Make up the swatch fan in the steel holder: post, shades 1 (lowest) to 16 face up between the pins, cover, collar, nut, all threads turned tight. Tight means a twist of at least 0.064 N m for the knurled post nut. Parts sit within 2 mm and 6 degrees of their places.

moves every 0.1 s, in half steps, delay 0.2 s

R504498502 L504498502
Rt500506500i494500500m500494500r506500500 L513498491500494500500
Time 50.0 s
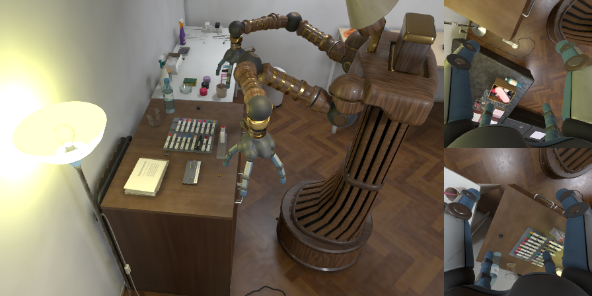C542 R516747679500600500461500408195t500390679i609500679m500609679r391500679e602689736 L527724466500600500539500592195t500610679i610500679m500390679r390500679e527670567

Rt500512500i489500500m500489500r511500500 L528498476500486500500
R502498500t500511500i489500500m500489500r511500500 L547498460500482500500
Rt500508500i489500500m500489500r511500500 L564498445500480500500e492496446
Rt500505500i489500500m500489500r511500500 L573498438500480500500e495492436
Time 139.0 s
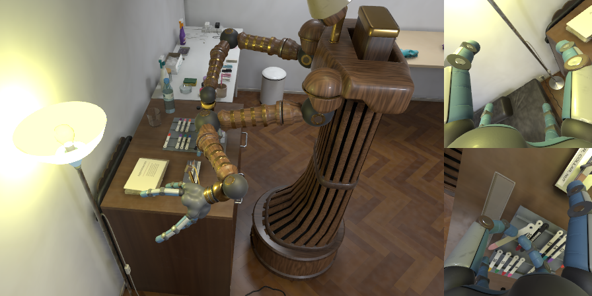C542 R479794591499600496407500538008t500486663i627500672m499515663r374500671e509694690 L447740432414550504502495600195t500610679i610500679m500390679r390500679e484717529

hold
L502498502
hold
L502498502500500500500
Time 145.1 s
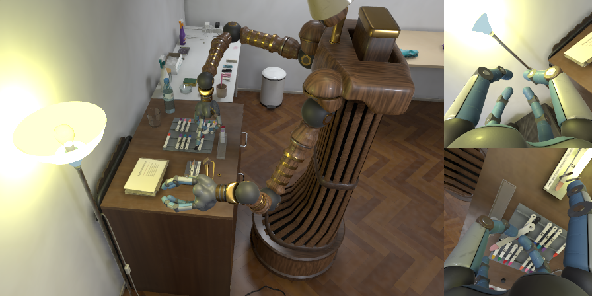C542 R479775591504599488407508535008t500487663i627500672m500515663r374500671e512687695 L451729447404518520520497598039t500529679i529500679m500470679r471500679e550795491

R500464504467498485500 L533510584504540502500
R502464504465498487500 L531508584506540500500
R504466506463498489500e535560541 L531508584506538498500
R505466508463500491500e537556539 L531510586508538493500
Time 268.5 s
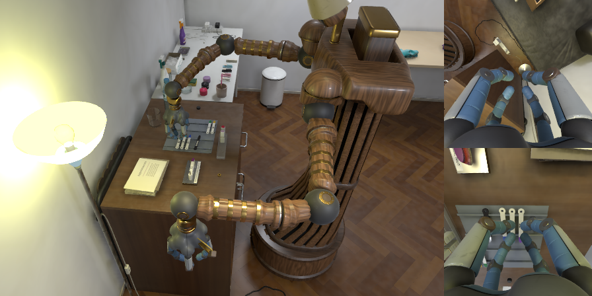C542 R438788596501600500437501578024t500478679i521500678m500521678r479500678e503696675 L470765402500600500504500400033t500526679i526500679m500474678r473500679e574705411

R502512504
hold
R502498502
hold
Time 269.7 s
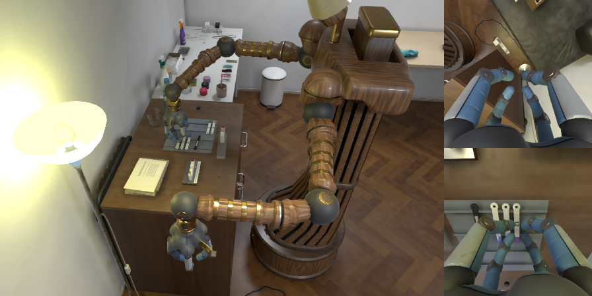C542 R436795600500600501437500578026t500477679i523500679m500523679r478500679e504701676 L470765402500600500504500400033t500526679i526500679m500474678r473500679e574705411

R502510502
R502506502
R504506502
R506504500
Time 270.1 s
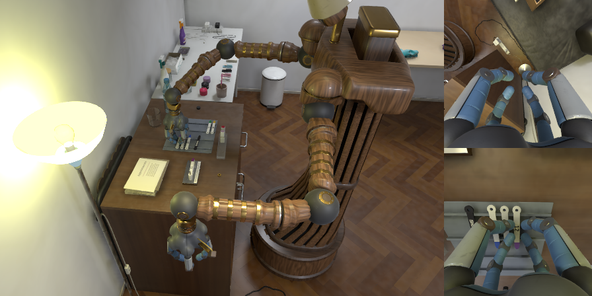C542 R436799600500600501437499577026t500477679i523500679m500523679r478500679e504702675 L470765402500600500504500400033t500526679i526500679m500474678r473500679e574705411

R506502502
hold
R502498502
Rt500503500i498500500m500498500r503500500
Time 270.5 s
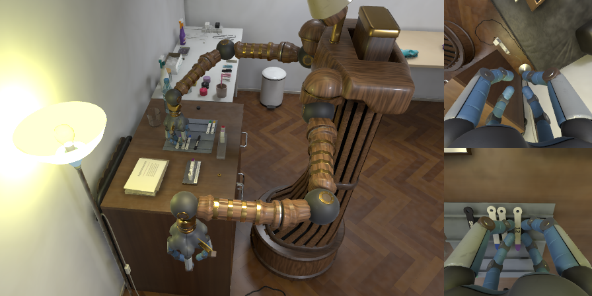C542 R437800600500600501437499577026t500477679i523500679m500523679r478500679e504703675 L470765402500600500504500400033t500526679i526500679m500474678r473500679e574705411

Rt500505500i495500500m500496500r505500500
Rt500505500m500496500r505500500
Ri498500500m500495500r506500500
Rt500502499i496500498m500497498r504500498
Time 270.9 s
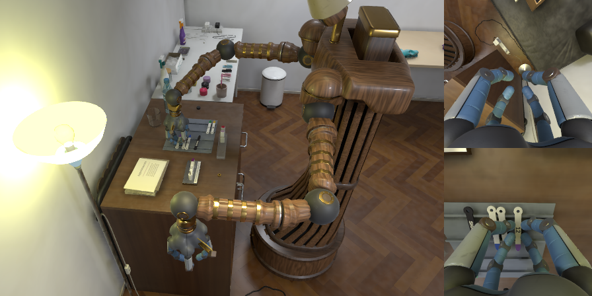C542 R437800600500600501437499577022t500479679i521500679m500521679r480500679e504703675 L470765402500600500504500400033t500526679i526500679m500474678r473500679e574705411

Rt500505497i492499496m500493496r508500495
Ri492499496m499494496
Rt500505498i493499497m499494498r506501497
Rt500504498i493499497m499493497r507501497
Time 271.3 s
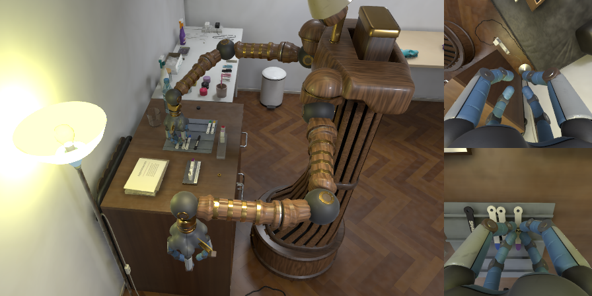C542 R437800600500600501437499577014t500483678i517501678m501517677r485499677e504703675 L470765402500600500504500400033t500526679i526500679m500474678r473500679e574705411

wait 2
R502490502
R502476502
R502454502e498478498
R504438500e498466498
R507430491e498464494 Le492498501
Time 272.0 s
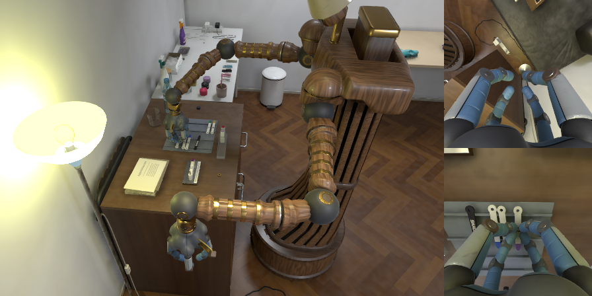C542 R437798600500600501437499577011t500485677i516501678m501516678r485498678e504702676 L470765402500600500504500400033t500526679i526500679m500474678r473500679e574705411

R511432481e495470486
R521444456498500498500e492476473 Le490508503
R531462433e487484457
R538482419e484496443
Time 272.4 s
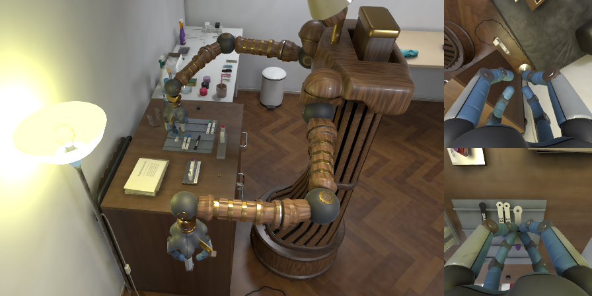C542 R438782596500600500437500578011t500485677i516501678m501516678r485498678e503692675 L470764402500600500504500400033t500526679i526500679m500474678r473500679e574705411

R537492415500498500500e485498441
R537498415e487506441
R538498417e487504435
R540500417498500500500e489510437
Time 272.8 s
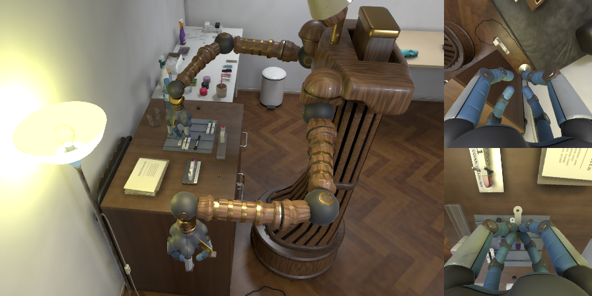C542 R445779578500600500436500577011t500485677i516501678m501516678r485498678e500691664 L470765402500600500504500400033t500526679i526500679m500474678r473500679e574705411

R540498417e491508437
R540498417498498498500e493510432
R538500419e495510430
R529502436498500500500e498510446
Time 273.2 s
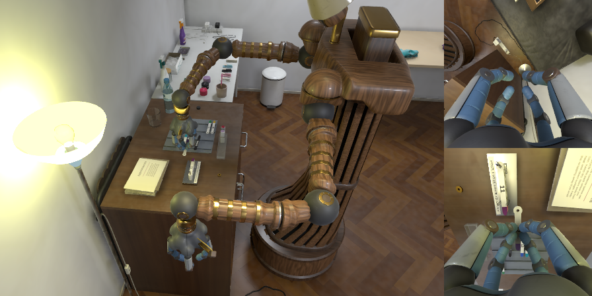C542 R452779561500600499436501577011t500485677i516501678m501516678r485498678e499692654 L470765402500600500504500400033t500526679i526500679m500474678r473500679e574706411

R521504456e499506458
R514506477
R509506487498498500500
R506504496
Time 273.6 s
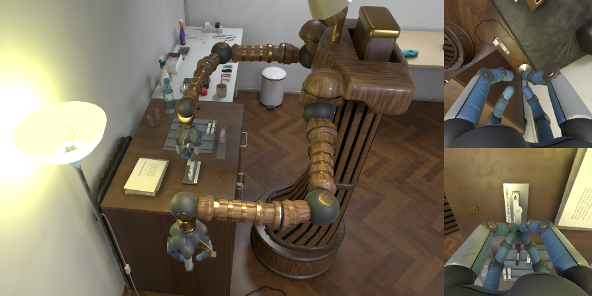C542 R458780546501600499436502577011t500485677i516501678m501516678r485498678e498693643 L470765402500600500504500400033t500526679i526500679m500474678r473500679e574705411

R504500500498500500500
hold
hold
hold
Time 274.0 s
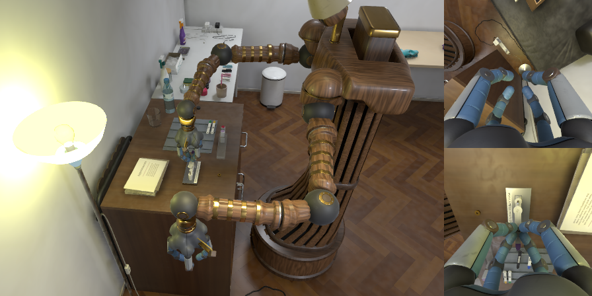C542 R459781544501600498435502576011t500485677i516501678m501516678r485498678e498693642 L470765402500600500504500400033t500526679i526500679m500474678r473500679e574705411

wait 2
R502506494502502500500
R501514486
R501514490
R502508498
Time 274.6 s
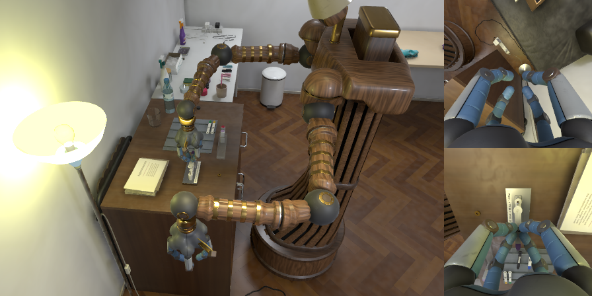C542 R459782544501600498436502577011t500485677i516501678m501516678r485498678e498694641 L470765402500600500504500400033t500526679i526500679m500474678r473500679e574705411

R502508502
R504512502
R504516502
R502518502
